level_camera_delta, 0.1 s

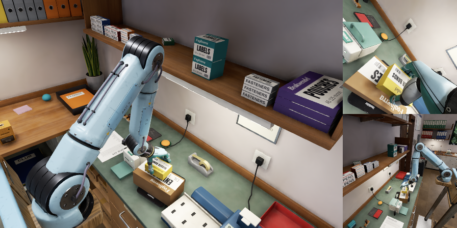R -34 822 808, 14 99 -9, 55 0 83, 71, tips 15 6 125, 21 94 127, 4 90 125, -12 90 121, -28 91 109. Camera 1837, 2 54 84, 100 -4 0

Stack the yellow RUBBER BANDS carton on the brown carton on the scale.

R499511500501501501485t499513500i500499500m501492500r500498500l500500500
